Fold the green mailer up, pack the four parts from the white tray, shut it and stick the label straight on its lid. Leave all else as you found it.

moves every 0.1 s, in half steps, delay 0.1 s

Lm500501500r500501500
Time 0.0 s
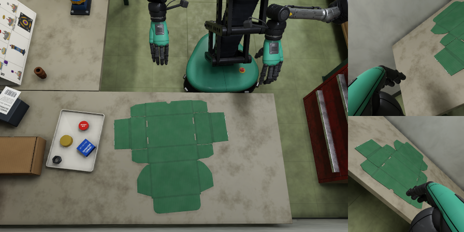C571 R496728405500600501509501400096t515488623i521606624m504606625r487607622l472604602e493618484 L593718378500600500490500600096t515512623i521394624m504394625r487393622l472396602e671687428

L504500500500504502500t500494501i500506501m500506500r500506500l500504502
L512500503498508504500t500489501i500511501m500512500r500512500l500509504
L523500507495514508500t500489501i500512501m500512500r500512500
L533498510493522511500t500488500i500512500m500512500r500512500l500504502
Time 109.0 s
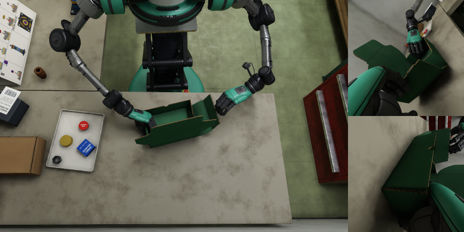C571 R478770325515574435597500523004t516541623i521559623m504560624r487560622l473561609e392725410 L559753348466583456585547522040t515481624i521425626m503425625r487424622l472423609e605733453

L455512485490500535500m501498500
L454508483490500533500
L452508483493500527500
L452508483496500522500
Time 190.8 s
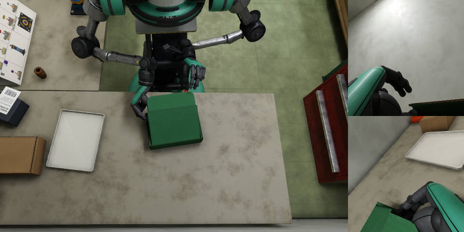C571 R481751337546551428411526461000t516537624i525551626m506552625r490543556l478542551e408742417 L523733364494526404464589527031t515477624i524431625m506430625r490460566l478461560e599739443

L449498486488510466500
L448502482488510466500
L452500479489508471500
L461502474490508477500
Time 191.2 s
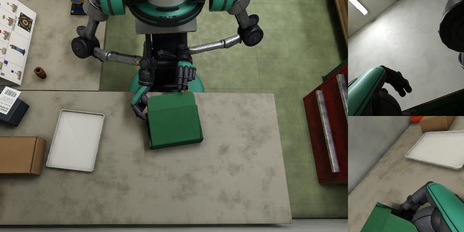C571 R481751337546551428411526461000t515537624i525551626m506552625r490543556l478542551e408742417 L513732362493518402489598519031t515477624i524431625m506430625r490460566l478461560e596741437

L472506465496506485500
L484506462497502494500
L493506469
L496502479500502500500
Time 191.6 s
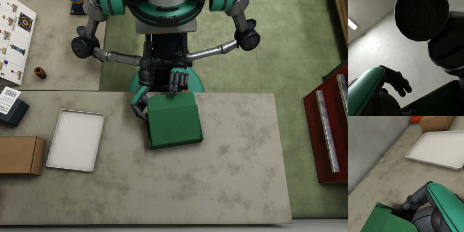C571 R481751337546551428411526461000t515537624i525551626m506552625r490543556l478542551e408742417 L506733355492514401501599514031t515477624i524431625m506430625r490460566l478461560e592742432

hold
L500500498
Rt500517494m500496498
hold
Rt500510497i497493497m500498499 Lt500496500i500503500m500505500
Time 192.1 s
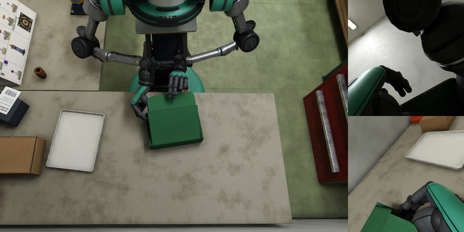C571 R481751337546551428411526461000t515537624i525551626m506552625r490543556l478542551e408742417 L506733352491514401501599514031t515477624i524431625m506430625r490460566l478461560e591742431

Rt500501500i500499500m500499500
Rt500499500i500501500m500501500 Lt500496500
Rt500499500i500501500m500502500 Lt500496500i500503500m500505500
Rt500498500i500503500m500503500 Li500503500m500505500
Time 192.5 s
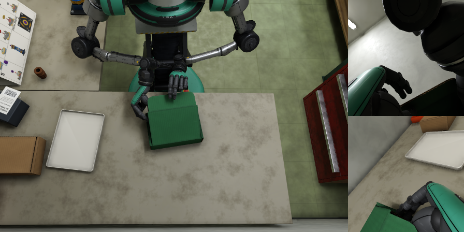C571 R481751337547551428411526461002t516535625i526552626m506553625r490543556l478542551e408742417 L506733352491514401501599514023t516473624i524433625m506435625r490460566l478461560e591742431

Rt500498499m500503500 Lt499497500m500505500
Rt499493500i500511500m500510500r500499502l500499501 Lt499497500i500503500m500505500
Rt499492500i499515499m499514500r500498506l501498505 Lt500496500i500503500m500499500
Rt500495500i498514498r500498504l500498504 Lt500496500i500503500
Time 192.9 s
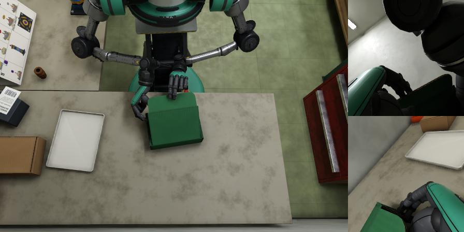C571 R481751337547551428412526461013t515531624i526559626m507560625r490543557l478541551e408742417 L506733352491514401501599514015t515469624i524437625m506440625r490460566l478461560e591742431

Rt500498500i498505499m500504500r500497504l501498506 Lt500496501i500503501
Ri499499500r500498504 Lt500496500i500503500
Rm501498500l501500504 Lt500495500i500499500
Rl500500502 Lt500494500
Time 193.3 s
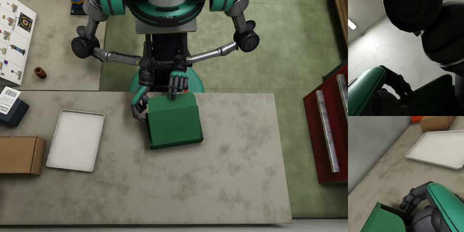C571 R481751337547551428412526461025t515527624i524567625m506567625r490539563l479539558e408742417 L506733352491514401501599514010t515464625i524440626m506438625r490460566l478461560e591742431

Rm500499500r500500502
Rl500500501 Lt500495500
Rr500501501 Lt501493497i499505499m500505498l500500499
Rr500501501 Lt502482492i498511497m500510496r500500498l501500498
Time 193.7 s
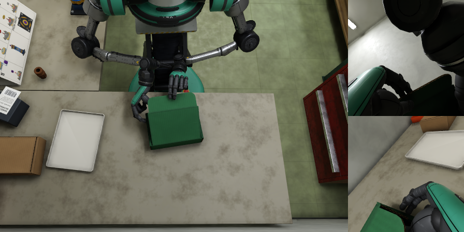C571 R481751337547551428412526461024t515527624i524566625m506566625r490539565l478539559e408742417 L506733352491514401501599514005t515458625i524438625m506438625r490460566l478461560e591742431

Lt503473485i498516494m499515493r500500497l501500497
Lt504472484i498516494m499515493
Lr500500497l501500497
R499498506 Lr500500497
